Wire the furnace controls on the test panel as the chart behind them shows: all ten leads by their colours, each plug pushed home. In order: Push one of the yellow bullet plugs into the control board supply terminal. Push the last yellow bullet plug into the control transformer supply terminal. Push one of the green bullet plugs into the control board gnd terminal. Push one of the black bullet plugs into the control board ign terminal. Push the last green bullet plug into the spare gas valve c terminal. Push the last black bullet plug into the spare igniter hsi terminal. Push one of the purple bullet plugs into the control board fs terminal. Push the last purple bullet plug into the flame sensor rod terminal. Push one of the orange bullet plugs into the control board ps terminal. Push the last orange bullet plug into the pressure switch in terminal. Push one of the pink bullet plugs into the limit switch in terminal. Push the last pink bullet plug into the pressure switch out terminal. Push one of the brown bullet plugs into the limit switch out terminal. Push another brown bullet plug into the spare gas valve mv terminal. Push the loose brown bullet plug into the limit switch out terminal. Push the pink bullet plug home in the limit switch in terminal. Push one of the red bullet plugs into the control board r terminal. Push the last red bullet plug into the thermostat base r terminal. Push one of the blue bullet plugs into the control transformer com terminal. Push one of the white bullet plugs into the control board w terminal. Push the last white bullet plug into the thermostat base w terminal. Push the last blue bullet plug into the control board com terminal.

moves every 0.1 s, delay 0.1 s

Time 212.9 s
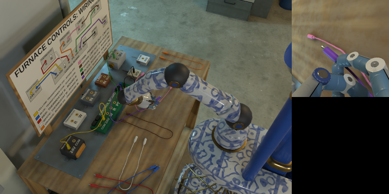C550 R514792487555569547443572461012t500529603i507499641m493499641e531693437

R498485512500496505500
hold
hold
hold
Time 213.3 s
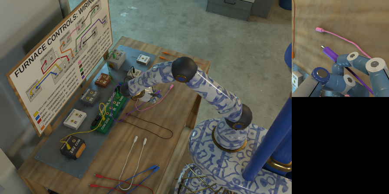C550 R513787491548572549441568458012t500529603i507499641m493499641e537686438

Ri489498494m512498494
Rt500500499i483495488m517495488
Rt500499498m517495487
hold
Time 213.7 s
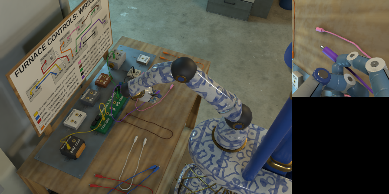C550 R513787491548572549441569458013t500529602i507498641m493498641e537686438

Ri484497488m517497488
Rt500500501
hold
hold
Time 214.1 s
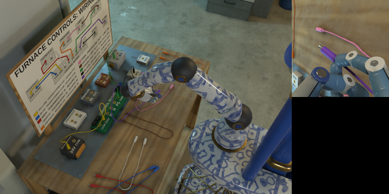C550 R513787491548572549441569458013t500528602i507496640m493497640e537686438

hold
R499488510502502503500
R497477521504504507500
R495472531509508516500
R494473537513512525500
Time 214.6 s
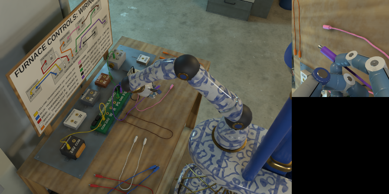C550 R512781497545574550434565463013t500528602i507496640m493497640e539684439

R494476542515514532500
R495481545514515535500
R494486546512514537500
R494490546510514538500
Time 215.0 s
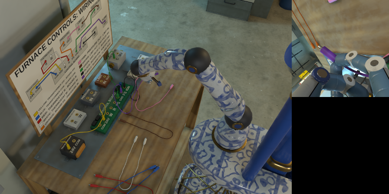C550 R508772516521578559405531491013t500528602i507496640m493496640e548676440

R494493547507514539500
R494496547504513539500
R494499547501513540500
R494502547498513540500
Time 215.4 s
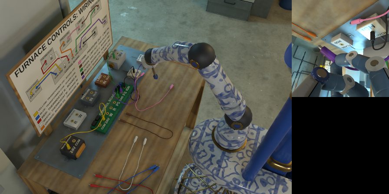C550 R504769536490576564404476513013t500528602i507496640m493496640e552674444

R493504549495512540500
R493507549493512539500
R493510548491511537500
R492514545490509533500
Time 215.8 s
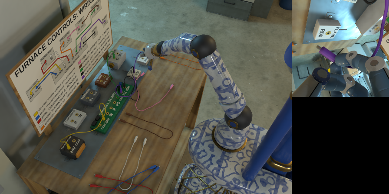C550 R500771557461568563435432534013t500528602i507496640m494496640e557677460

R492517539492506524500
R493520531495504514500
R494520519498501507500
R495517510
